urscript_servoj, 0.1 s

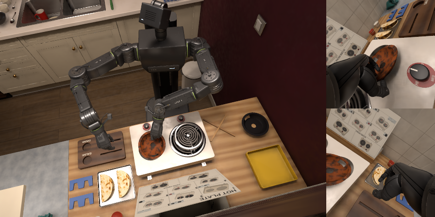R joints 100 58 -93 85 96 -63 20, 601 -288 1062, -12 19 -97, 98 20 -9, 14, tips 13 21 104, 13 58 105, 5 37 63, -8 34 56, -18 33 50. L joints 103 10 -112 97 66 -58 78, 516 -74 953, -6 3 -100, -94 34 7, 16, tips 14 -19 90, 14 -59 92, 5 -37 63, -8 -34 56, -18 -33 50. Torso joints 715. Base. Camera 968 10 2030, -50 -3 -87, 5 100 -6
servoj([1.7465, 1.0099, -1.6153, 1.4764, 1.6705, -1.0915, 0.3448]) # right
rq_move(212) # right
set_thumb([0.013, 0.021, 0.104]) # right
set_index([0.013, 0.058, 0.105]) # right
set_middle([0.005, 0.037, 0.063]) # right
set_ring([-0.008, 0.034, 0.056]) # right
set_little([-0.018, 0.033, 0.050]) # right
servoj([1.8011, 0.1695, -1.9536, 1.6863, 1.1557, -1.0180, 1.3682]) # left
rq_move(203) # left
set_thumb([0.014, -0.019, 0.090]) # left
set_index([0.014, -0.059, 0.092]) # left
set_middle([0.005, -0.037, 0.063]) # left
set_ring([-0.008, -0.034, 0.056]) # left
set_little([-0.018, -0.033, 0.050]) # left
set_torso([0.715])
set_base([0.000, 0.000, 0.0000])

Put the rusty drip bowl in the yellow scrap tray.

rq_move(213) # right
set_middle([0.005, 0.036, 0.063]) # right
set_little([-0.017, 0.033, 0.050]) # right
rq_move(220) # left
set_thumb([0.014, -0.023, 0.090]) # left
set_index([0.015, -0.054, 0.092]) # left
set_base([0.000, 0.000, -0.0002])
